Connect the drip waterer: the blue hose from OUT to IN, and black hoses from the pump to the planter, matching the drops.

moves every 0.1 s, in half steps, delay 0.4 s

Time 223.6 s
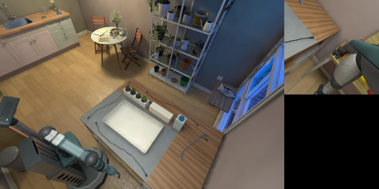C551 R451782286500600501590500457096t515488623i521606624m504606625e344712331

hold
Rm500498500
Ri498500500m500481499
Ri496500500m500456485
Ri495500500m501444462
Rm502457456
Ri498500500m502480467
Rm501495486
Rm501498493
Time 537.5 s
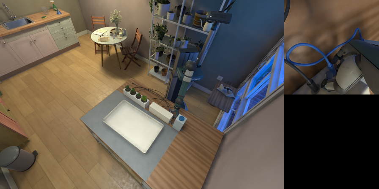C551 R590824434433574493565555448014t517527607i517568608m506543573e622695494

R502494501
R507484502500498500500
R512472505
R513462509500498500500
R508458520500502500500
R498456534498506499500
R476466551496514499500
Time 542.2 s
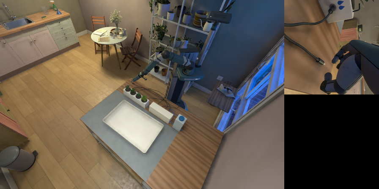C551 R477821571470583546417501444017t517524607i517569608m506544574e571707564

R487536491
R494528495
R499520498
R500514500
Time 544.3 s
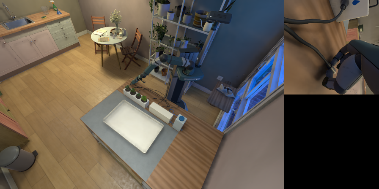C551 R472833569469584545418500443005t517531606i518560608m506543574e566719563

Rt500502500i500496499m500500497
Rt500505498i501493497m500500497
Rt500507497i501491496m500500497
Rm500500497
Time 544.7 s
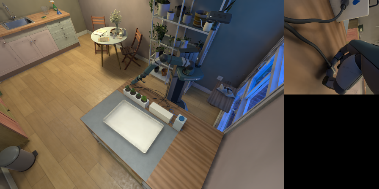C551 R472833569469584545418500443003t518533606i519559607m506544570e566719563

Rt500507497
Ri502492496m500501498
hold
R502504501t501509496i502490495
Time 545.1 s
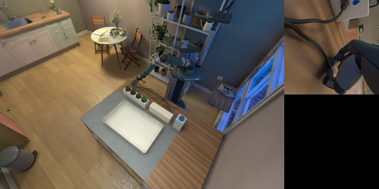C551 R472833569469584545418500443002t518534606i518558607m506544566e566719563

R502498501i502489495m500501499
R504488499t501510495i502488494
R505470496504496499500t500509496i501490495
R507452489508490498500t500505498i499493496
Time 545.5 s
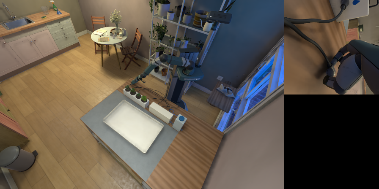C551 R472833569469584545418500443002t518534606i519558607m506545564e566719563

R512440478513484496500t501503499i499495497
R518434470517478493500
R521430465520472492500
R522430462522470491500t500504498
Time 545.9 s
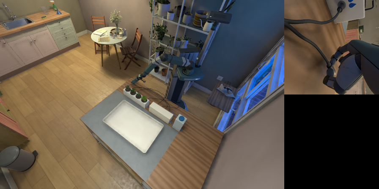C551 R473828568469583546419501442002t517534606i520558608m506545563e567716563

R524434461522470491500
R524440463523470493500i501494496
R524456461523468493500
R524472461521468494500
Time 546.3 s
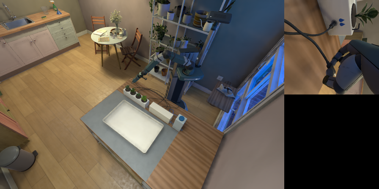C551 R476814562464578551430514429003t518534606i519558608m506545563e572703560

R524486461521470494500i500494497
R526494463521468494500
R526496463522468496500
R526498463520468496500
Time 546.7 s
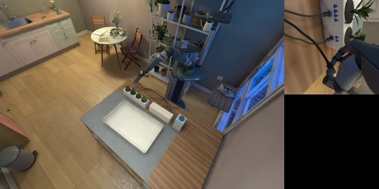C551 R481803554455571554449530419002t518534606i519558608m506545563e578693556

R524498463520468496500
R526498463519468494500
R526496463520468496500
R526496463520466496500
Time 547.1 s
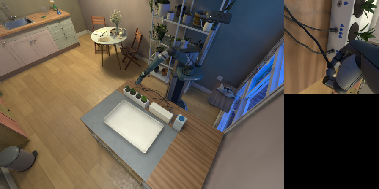C551 R486801546445565553471544415003t518534606i518558608m506545563e581689552

R527498465520466496500
R527500465518466497500
R526502463518468499500
R526506463516466499500
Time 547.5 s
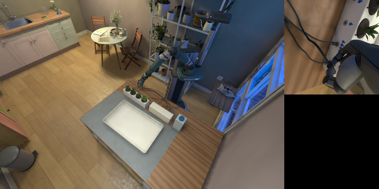C551 R492800538434559547493557418003t518534606i518558608m506545563e584686548

R528516462516466499500
R530524460517466501500
R530530460516466504500
R532532459516464504500
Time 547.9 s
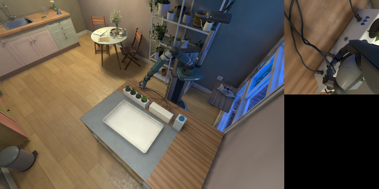C551 R497800530425554537513568428003t518534606i518558608m506545563e587684545

R532534461516466504500t500504499i502493496
R528536462514468504500
R521548465511472503500t500505498i502492495
R514558469509480502500t500504498i500494496
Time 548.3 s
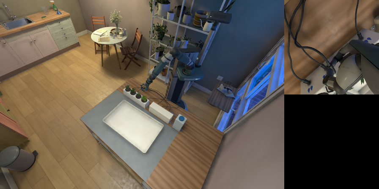C551 R503805521416549522529576442003t518534606i518558608m506545563e587685541

R506558479504488501500
R502548487
R500528492500498500500
hold
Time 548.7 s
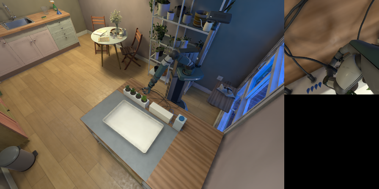C551 R508814513411546508539582458002t518534607i520557608m506545563e586689536

R502500499
hold
hold
hold
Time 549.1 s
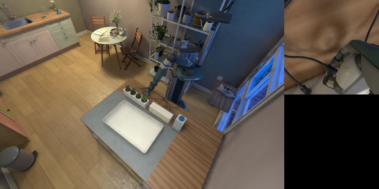C551 R508822510411545505540583460002t518534607i518557608m506545563e582696532

R502484512496508499500
R502468527494516500500
R502458541489524499500
R497458547485530500500
R489472547484534501500
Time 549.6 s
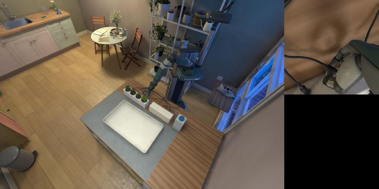C551 R508822510411545505540583460002t518534607i518557608m506545563e582696532

R484488543483534499500
R479496540483534499500
R479500540484534501500
R479502540482534501500
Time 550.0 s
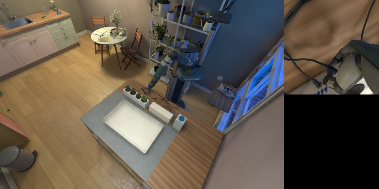C551 R508815518413546516533579448002t518534607i518557608m506545563e585690537

R478504538482534501500
R478504538481534499500
R478502538481534499500
R479502540482534501500
